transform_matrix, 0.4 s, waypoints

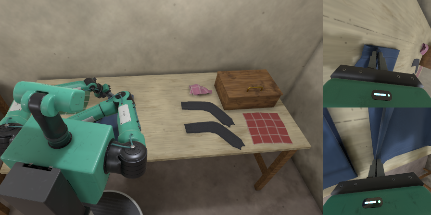R 282 139 40, 10 -34 -94, 25 -90 35, 2. L 744 97 38, 39 -47 -79, 22 -78 58, 7. Base. Camera -328 -397 1169, 67 8 -74, 16 -99 3
right matrix: 0.965 0.245 0.096 0.282 0.263 -0.905 -0.335 0.139 0.005 0.349 -0.937 0.040; gripper: 0.002
left matrix: 0.892 0.224 0.394 0.744 0.405 -0.782 -0.474 0.097 0.202 0.582 -0.788 0.038; gripper: 0.007
base: 0.000 0.000 0.000

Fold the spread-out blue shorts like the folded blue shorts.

right matrix: 0.965 0.246 0.095 0.280 0.263 -0.904 -0.336 0.139 0.003 0.349 -0.937 0.040; gripper: 0.017
left matrix: 0.888 0.231 0.397 0.745 0.413 -0.779 -0.471 0.097 0.201 0.582 -0.788 0.038; gripper: 0.013
